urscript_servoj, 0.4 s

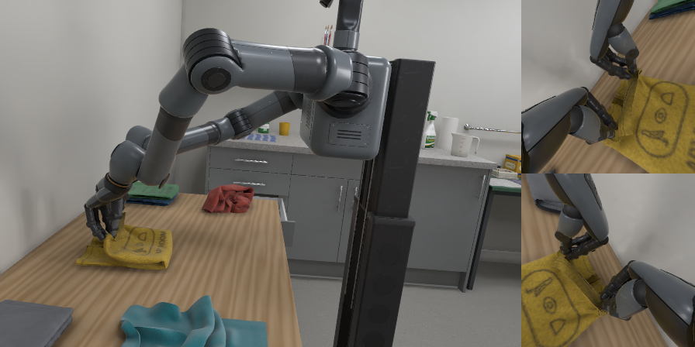R joints 51 27 -62 77 44 -57 28, 638 -14 878, -12 -9 -99, 84 52 -15, 0, tips 14 41 123, 24 52 124, 6 56 125, -13 48 121. L joints 87 45 -123 92 51 -22 74, 614 106 868, -13 5 -99, -90 41 14, 0, tips 14 -40 124, 24 -50 125, 6 -53 125, -13 -47 121. Torso joints 736. Base. Camera 277 1073 1277, -4 -97 -22, -100 2 9
servoj([0.8884, 0.4701, -1.0855, 1.3460, 0.7743, -1.0028, 0.4866]) # right
rq_move(255) # right
set_thumb([0.014, 0.041, 0.123]) # right
set_index([0.024, 0.052, 0.124]) # right
set_middle([0.006, 0.056, 0.125]) # right
set_ring([-0.013, 0.048, 0.121]) # right
servoj([1.5233, 0.7919, -2.1495, 1.6047, 0.8974, -0.3818, 1.2868]) # left
rq_move(255) # left
set_thumb([0.014, -0.040, 0.124]) # left
set_index([0.024, -0.050, 0.125]) # left
set_middle([0.006, -0.053, 0.125]) # left
set_ring([-0.013, -0.047, 0.121]) # left
set_torso([0.736])
set_base([0.000, 0.000, 0.0000])

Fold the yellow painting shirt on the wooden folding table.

servoj([0.8876, 0.4092, -1.1071, 1.2168, 0.7747, -0.9274, 0.4480]) # right
set_thumb([0.023, 0.079, 0.100]) # right
set_index([0.022, 0.030, 0.113]) # right
set_middle([0.006, 0.041, 0.118]) # right
servoj([1.4657, 0.7247, -2.1610, 1.4970, 0.8763, -0.3374, 1.3033]) # left
set_thumb([0.024, -0.083, 0.099]) # left
set_index([0.022, -0.024, 0.111]) # left
set_middle([0.006, -0.039, 0.118]) # left
set_ring([-0.012, -0.047, 0.121]) # left
set_base([0.000, 0.000, -0.0004])
